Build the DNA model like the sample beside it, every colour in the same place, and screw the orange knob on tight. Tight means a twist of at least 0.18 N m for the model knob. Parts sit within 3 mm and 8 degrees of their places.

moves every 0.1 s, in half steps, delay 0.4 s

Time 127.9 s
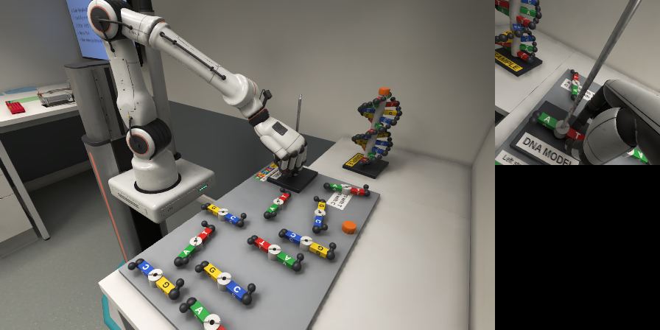C529 R532604427513598518582500442007t523546676i523585678m509564589r485561579l469560572e404497454

R455488398m500500504r500500505
R455506390t500499500m500500503r500500503l501500502
R457524390m500499504r500500503l501500502
R460532393m499500503l500500502
R470528414m499500503r500500502l500500502
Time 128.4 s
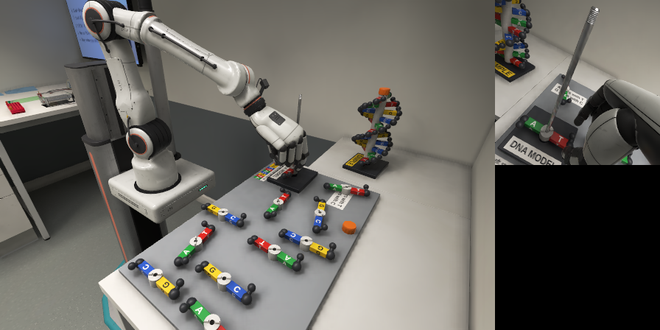C529 R528594418513598518582499442027t521533677i522601678m509562599r486557589l469556580e399498457

R479518438m500501502
R486510468498500502500l501499502
hold
hold
hold
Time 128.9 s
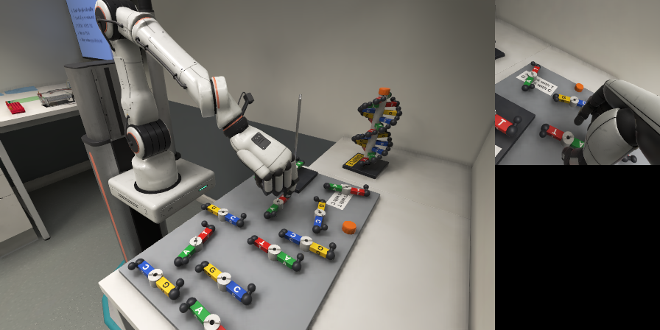C529 R517599391513597519582500442028t521532677i522601679m509561604r486558593l469556583e407497457

hold
hold
R500498502
hold
hold
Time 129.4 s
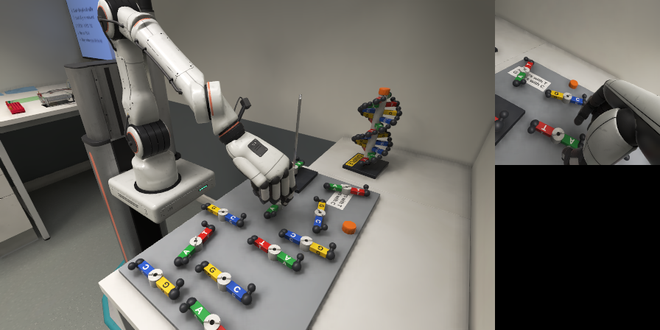C529 R515600387513598518582500442028t521532677i522601679m509562605r486557594l470555585e409497456

hold
R502516500t500505500i500493500
R504534501
R503540503t500505500i500493499
R500534500500500498500t500504500i500493499
R498524500t500504500
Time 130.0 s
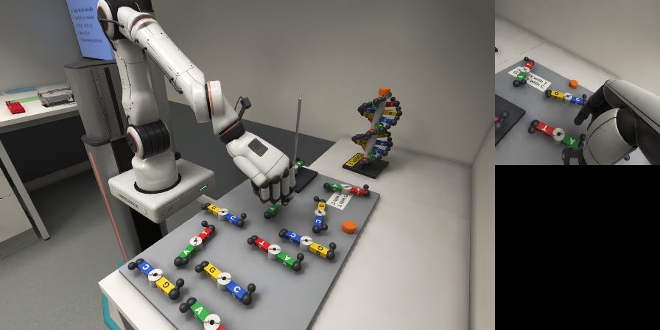C529 R515600387513598518582500442028t521532677i522601679m509562605r486557594l470555585e409497456

R498516500t500504500i500496500
R500506502t500505500i500497500
Rt500505500i500496500
Rt500505500i500496500
Rt499505500i500496500
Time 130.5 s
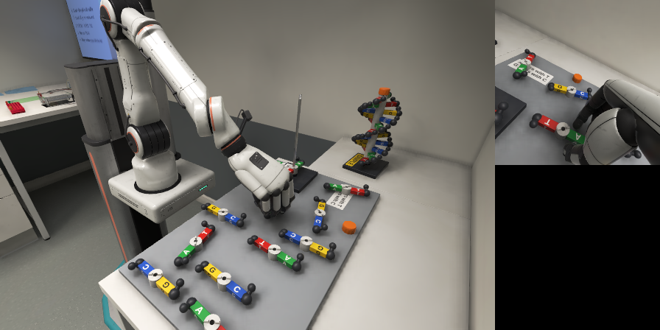C529 R516609387513597519582500443016t522539677i522590678m509562605r486557594l470555585e413497452

Rt499505500i500496500
R498500500t499505500i500496500
Rt501505498i501495498m500500499r500500499l500501499
Rt502511496i502488496m500500496r500500496l501501496
R498498500t502517494i503483494m500499495
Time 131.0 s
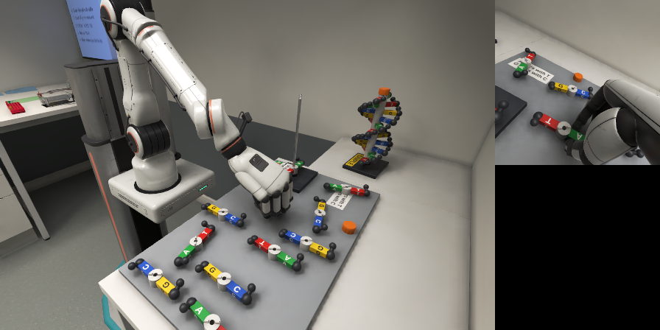C529 R516610388513597518582500442006t522547677i522585678m509562605r486557594l470555585e413497452

R500490500i503485495m500500495r500500496l501501496
R500480500t502517495i503484495m500500495r500500496l501501496
R500460500m500500496r500500496
R499440504500498500500m500500496r500501496l500501497
R500414518500490500500m500500496r500501496l500501497
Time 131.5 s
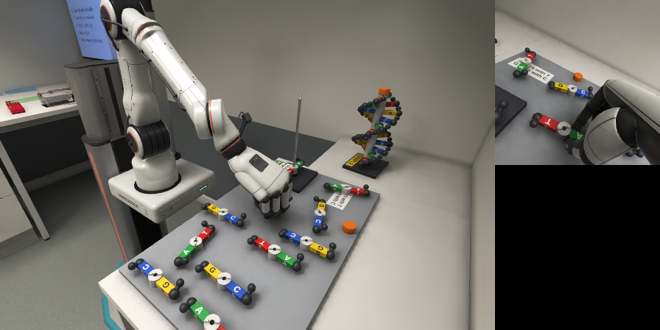C529 R516610388513597518582500442002t521549676i523583678m509562602r486557591l470556581e413497452

R500394537500482500500m500500496r500501496l500501497
R501388553502474500500m500500496r500501496l500501497
R503390562502470500500
R504392564502468502500m500501497r499502498l500501498
R506390567502468502500
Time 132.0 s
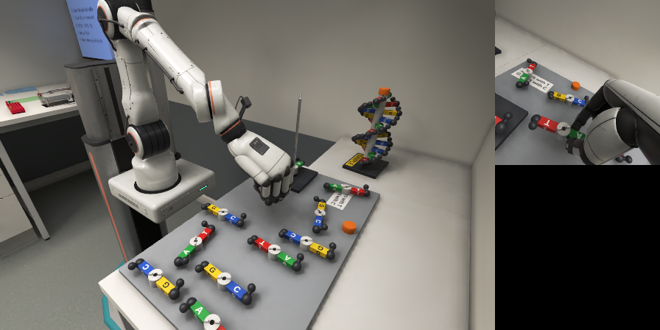C529 R516597389513597518583499445002t521550676i524583678m509562594r486558585l470558576e408497457

R512390566504468501500
R519390564504468499500t503516495m500501500r500501499
R528392559504470501500
R539392556504474501500
R554398551502478500500
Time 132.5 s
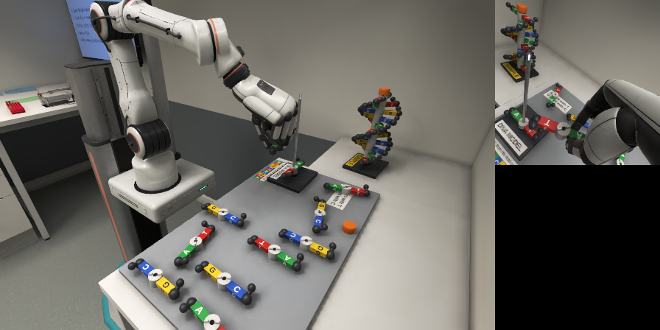C529 R517567406507598520595500468002t521550676i524583678m509563589r486560580l469559572e399499463

R564408545502482500500
R559434531504490501500
R547456520504494499500
R525478509
hold
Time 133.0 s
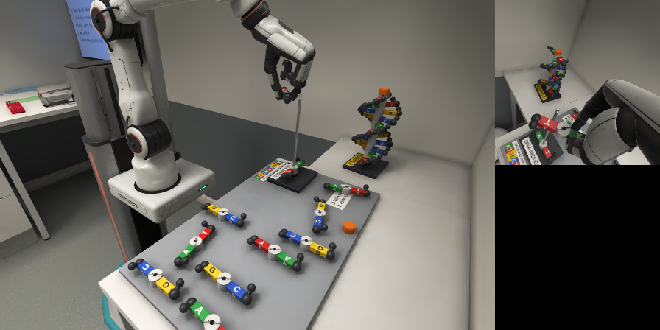C529 R526538421502598521600500492003t522549676i524583678m509564589r486561580l469559572e405497456

R498498500
hold
hold
hold
hold
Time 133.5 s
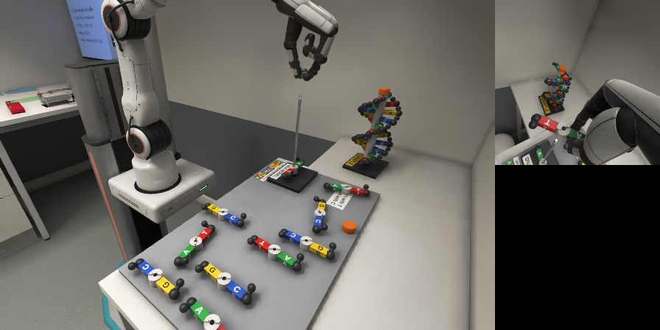C529 R537528426500598522600501498003t522549676i524583678m509564589r486561580l469559572e415497451

R497498497
hold
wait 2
R495524503497504497500
R493548503493510494500
R493548503493508494500t504516495
